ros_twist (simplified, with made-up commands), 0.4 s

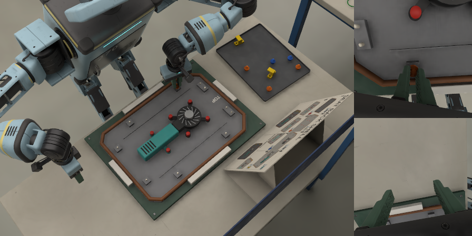R 392 -422 137, 1 0 -100, -100 2 -1, 70. L 320 102 39, 1 0 -100, -31 -95 0, 11. Base. Camera 1037 -492 1438, -38 31 -87, 67 74 -3

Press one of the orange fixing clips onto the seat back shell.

right_twist: {linear: {x: 0.000, y: 0.000, z: 0.000}, angular: {x: 0.00, y: 0.00, z: 0.00}}
right_gripper: {position: 0.070}
left_twist: {linear: {x: 0.000, y: 0.000, z: -0.013}, angular: {x: 0.00, y: 0.00, z: 0.00}}
left_gripper: {position: 0.000}
cmd_vel: {linear: {x: 0.000, y: 0.000}, angular: {z: 0.000}}
